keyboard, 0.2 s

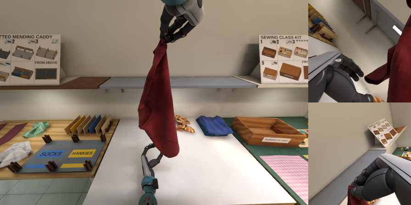R 34 -32 324, -35 47 81, 92 0 39, 0, tips 16 38 125, 21 50 126, 5 46 125. L 16 467 367, 62 -10 78, 78 0 -62, 43, tips 15 -18 125, 21 -76 125, 4 -76 125. Base. Head 0 28. Camera 1368, 0 46 89, 100 0 0

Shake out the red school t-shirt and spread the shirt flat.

L> d1 r9 i4 q2 l3
